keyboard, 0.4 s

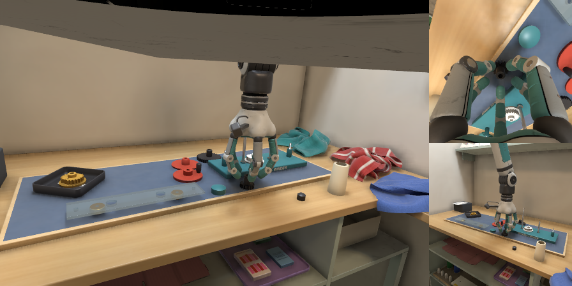R 92 235 601, 0 100 0, -17 0 99, 41, tips 0 -27 147, 28 -9 147, 17 23 147, -17 24 147, -28 -9 147. Camera 289, 1 27 96, 100 -5 0

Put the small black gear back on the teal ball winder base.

> f7 x31 thumb 0 9 -1 index -13 4 0 middle -6 -9 -1 ring 8 -11 0 little 14 5 0
